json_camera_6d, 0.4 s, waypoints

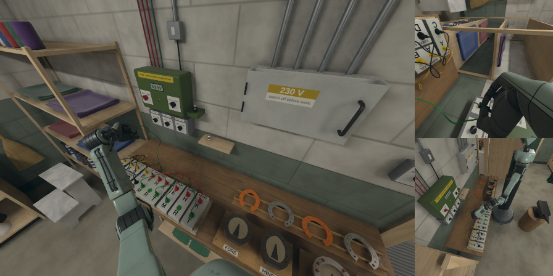R -404 -19 790, 52 1 85, -79 -38 49, 0, tips 22 43 129, 25 67 132, 8 54 76, -14 51 67. Base. Head -62 38. Camera 839, 0 -79 -62
{"arm": {"position": [-0.404, -0.019, 0.790], "rotation": [-0.328, 0.925, 0.191, -0.786, -0.379, 0.488], "gripper": 0.000, "thumb": [0.022, 0.043, 0.129], "index": [0.025, 0.067, 0.132], "middle": [0.008, 0.054, 0.076], "ring": [-0.014, 0.051, 0.067]}, "base": [0.000, 0.000, 0.000], "head": [-1.083, 0.664]}

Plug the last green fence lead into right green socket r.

{"arm": {"position": [-0.411, -0.123, 0.674], "rotation": [-0.145, 0.871, 0.469, -0.756, -0.403, 0.516], "gripper": 0.000, "thumb": [0.026, 0.071, 0.110], "index": [0.031, 0.040, 0.111], "middle": [0.008, 0.053, 0.076], "ring": [-0.013, 0.051, 0.067]}, "base": [0.000, 0.000, 0.000], "head": [-1.082, 0.664]}
